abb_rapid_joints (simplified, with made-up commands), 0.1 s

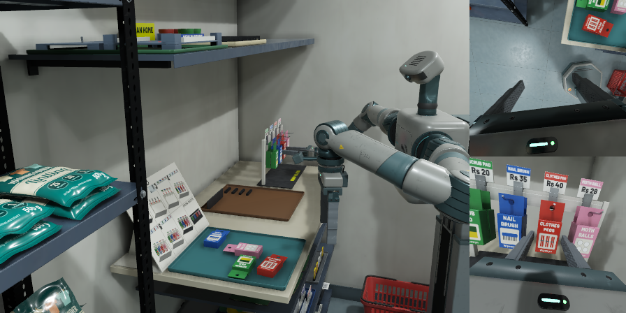R joints 60 92 -115 70 -88 -53 16, 500 -893 137, 97 -26 1, -26 -97 0, 72. L joints 103 79 -84 120 102 -105 43, 444 458 268, 0 0 -100, 0 -100 0, 128. Torso joints 748. Base. Camera 614 1624 788, 7 -96 -26, -100 -6 -2
T_ROB_R: MoveAbsJ [60.1,91.8,-115.0,69.5,-88.0,-53.2,16.3], v10, fine, tool0;
T_ROB_R: g_MoveTo 71.9;
T_ROB_L: MoveAbsJ [103.1,78.8,-83.7,119.5,101.9,-105.3,42.6], v10, fine, tool0;
T_ROB_L: g_MoveTo 128.0;
Set_torso [747.7];
Set_base [0.0,0.0,0.0];

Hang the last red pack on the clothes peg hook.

T_ROB_R: MoveAbsJ [58.2,96.1,-116.0,76.4,-87.1,-56.7,13.0], v300, fine, tool0;
Set_base [0.0,0.1,0.0];
